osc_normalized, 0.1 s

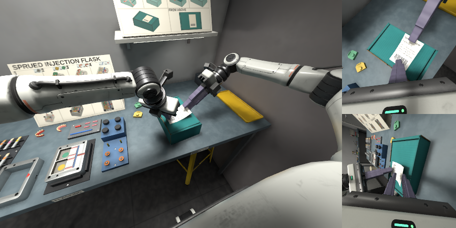R 495 -257 911, -3 76 -64, 2 -64 -77, 20. L 488 -159 889, 33 -34 -88, -72 -70 0, 0. Base. Head -22 44. Camera 145 -31 1254, 67 -27 -69, -38 -93 0

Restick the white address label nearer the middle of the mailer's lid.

[-0.001, -0.004, 0.004, 0.000, 0.000, 0.000, 0.69, 0.000, 0.000, 0.000, 0.000, 0.000, 0.000, 1.00, 0.000, 0.000, 0.000, 0.000, 0.000]
